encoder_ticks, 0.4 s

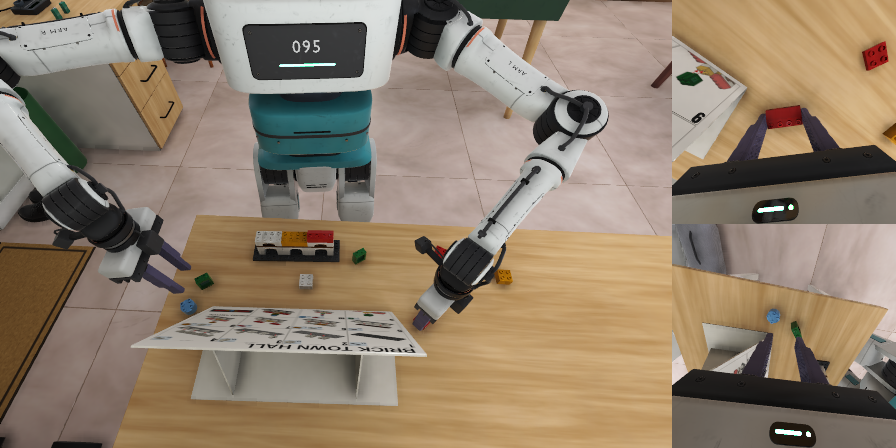R joints 103 69 -121 113 -85 63 -46, 399 -295 109, 1 20 -98, -100 7 0, 41. L joints 77 44 -101 90 80 -70 -92, 478 248 19, 0 0 -100, -64 77 0, 63. Torso joints 359. Base. Camera 706 16 741, -56 4 -83, 6 100 1
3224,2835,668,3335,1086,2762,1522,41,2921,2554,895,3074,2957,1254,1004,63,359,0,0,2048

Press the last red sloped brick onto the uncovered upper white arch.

3224,2836,668,3336,1086,2762,1522,41,2926,2557,898,3082,2958,1247,1007,52,359,0,0,2048
